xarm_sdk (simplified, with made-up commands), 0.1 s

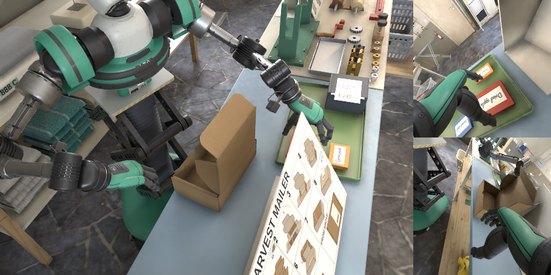R 443 -284 124, -1 0 -100, 3 100 0, 70, tips 15 4 124, 21 90 125, 4 89 125, -13 90 122, -28 92 108. L 611 200 59, 0 0 -100, -90 -43 0, 96, tips 15 11 123, 24 -104 125, 6 -106 125, -10 -40 66, -21 -39 60. Base. Camera 938 -422 784, -54 42 -73, 68 72 -9
right.set_servo_cartesian([443.1, -284.1, 123.8, -179.9, -0.5, 178.4])
right.set_gripper_position(620)
right.move_thumb(15.0, 4.4, 123.9)
right.move_index(20.7, 89.6, 125.4)
right.move_middle(4.0, 89.3, 125.3)
right.move_ring(-12.6, 89.7, 121.8)
right.move_little(-27.6, 91.9, 108.3)
left.set_servo_cartesian([611.4, 199.7, 59.0, -179.9, -0.3, -64.8])
left.set_gripper_position(850)
left.move_thumb(14.9, 11.3, 123.0)
left.move_index(23.8, -104.0, 124.9)
left.move_middle(6.3, -105.9, 125.0)
left.move_ring(-9.7, -40.2, 66.0)
left.move_little(-21.3, -39.2, 59.7)
base.move(0.0, 0.0, 0.0)

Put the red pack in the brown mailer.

right.set_servo_cartesian([443.2, -284.0, 123.5, -179.8, -0.5, 178.4])
right.set_gripper_position(622)
right.move_thumb(14.9, 4.7, 123.9)
right.move_middle(4.0, 89.4, 125.3)
right.move_ring(-12.6, 89.9, 121.8)
right.move_little(-27.6, 92.0, 108.3)
left.set_servo_cartesian([611.6, 199.7, 52.6, -179.9, -0.3, -64.8])
left.set_gripper_position(841)
left.move_thumb(14.9, 6.3, 124.0)
left.move_index(23.8, -101.0, 124.9)
left.move_middle(6.3, -101.9, 125.0)
left.move_ring(-9.8, -39.6, 66.1)
left.move_little(-21.1, -39.2, 59.5)
base.move(-0.1, 0.0, 0.0)
